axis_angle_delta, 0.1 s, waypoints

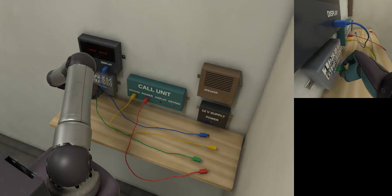R 578 362 72, 66 3 -75, 11 -99 6, 2, tips 12 36 124, 15 61 126, 7 45 63, -10 43 56, -22 42 51. Base. Camera -195 -396 990, 63 39 -67, 53 -85 1

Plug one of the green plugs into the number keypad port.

position: 0.0 0.0 -0.1; rotation: -0.77 0.04 0.64 1.1; gripper: 0.3; thumb: -0.1 -0.2 0.0; index: 0.0 0.2 0.0; ring: -0.1 0.0 0.0; little: 0.0 0.0 0.0
base: 0.0 0.0 0.0
